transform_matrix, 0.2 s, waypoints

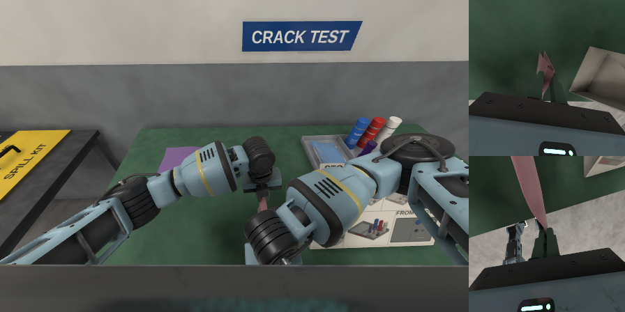R 205 -99 126, 1 -19 -98, 1 -98 19, 3. L 404 -95 127, 1 -18 -98, 1 -98 18, 14. Base. Head 0 46. Camera 95 0 642, 70 0 -72, 0 -100 0
right matrix: 1.000 0.009 0.006 0.205 0.010 -0.982 -0.188 -0.099 0.004 0.188 -0.982 0.126; gripper: 0.003
left matrix: 1.000 0.014 0.005 0.404 0.015 -0.984 -0.178 -0.095 0.003 0.178 -0.984 0.127; gripper: 0.014
base: 0.000 0.000 0.000
head: 0.002 0.799

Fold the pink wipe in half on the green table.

right matrix: 1.000 0.009 0.006 0.200 0.010 -0.969 -0.247 -0.087 0.004 0.247 -0.969 0.110; gripper: 0.006
left matrix: 1.000 0.006 0.004 0.398 0.006 -0.971 -0.238 -0.082 0.002 0.238 -0.971 0.111; gripper: 0.008
head: 0.000 0.799
